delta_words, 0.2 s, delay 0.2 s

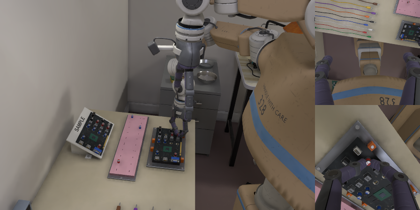R 133 810 1051, 0 100 0, 63 0 -78, 2, tips 0 -9 145, 0 10 145. L 81 378 630, 0 100 0, -11 0 99, 126, tips 0 75 146, 0 -74 147. Base. Camera 848, 3 54 84, 100 -6 0

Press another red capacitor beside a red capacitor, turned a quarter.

R right 1 up 6 away 1 tipaway 0 open 1t500498500i500502500 L left 1 tipaway 0
